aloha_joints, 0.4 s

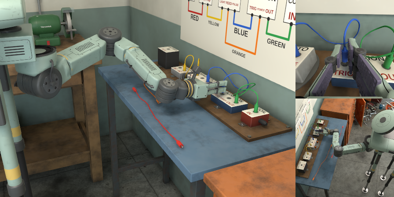R joints -40 101 105 118 -8 -82 72, 881 -81 80, 98 15 -11, 15 -99 0, 12. Torso joints 590. Base. Camera 235 -1085 542, 30 86 -41, 94 -33 -1
[-0.704, 1.770, 1.835, 2.054, -0.131, -1.435, 1.255, 0.10, 0.590, 0.000, 0.000, 0.000]

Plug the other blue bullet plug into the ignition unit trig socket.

[-0.695, 1.743, 1.858, 2.036, -0.140, -1.419, 1.257, 0.00, 0.589, 0.000, 0.000, 0.000]
